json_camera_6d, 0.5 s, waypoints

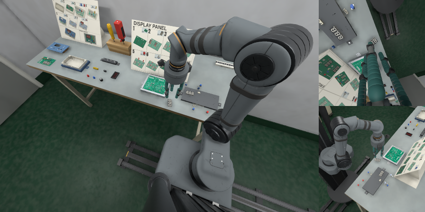R 69 -68 638, 0 47 89, -3 88 -47, 46. Base. Camera 635, 0 -47 -88
{"arm": {"position": [0.069, -0.068, 0.638], "rotation": [0.999, 0.030, -0.011, -0.031, 0.885, -0.465], "gripper": 0.046}, "base": [0.000, 0.000, 0.000]}

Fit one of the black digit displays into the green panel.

{"arm": {"position": [0.065, -0.035, 0.712], "rotation": [0.999, 0.029, -0.012, -0.031, 0.884, -0.466], "gripper": 0.046}, "base": [0.000, 0.000, 0.000]}
